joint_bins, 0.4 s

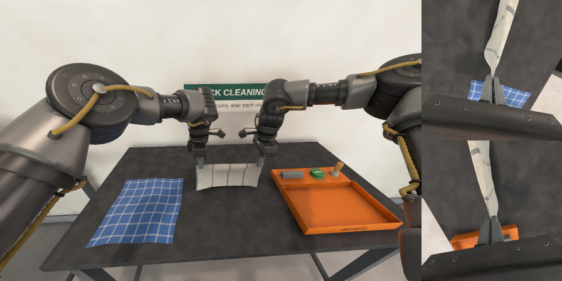R joints 124 35 -123 101 -72 25 70, 530 -301 147, 0 0 -100, 99 -14 -1, 3. L joints 119 -18 -125 61 -62 45 73, 568 -62 147, -1 0 -100, -99 14 1, 3. Torso joints 675. Base. Camera 137 -18 542, 83 -16 -54, -20 -98 0

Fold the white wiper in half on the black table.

133 130 129 134 127 130 132 7 132 130 134 135 123 125 129 9 129 128 128 128
